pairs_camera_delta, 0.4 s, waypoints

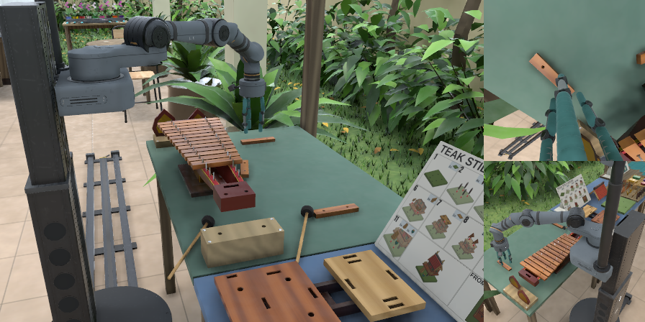R 41 -135 1779, 1 93 37, 30 35 -88, 56. Base. Camera 614, 0 -93 -38

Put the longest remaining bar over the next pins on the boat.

position x=+3 y=+44 z=+17 rotation rx=+0.0 ry=+0.5 rz=+0.2 | base forward=+0 left=+0 turn_left=+0.0
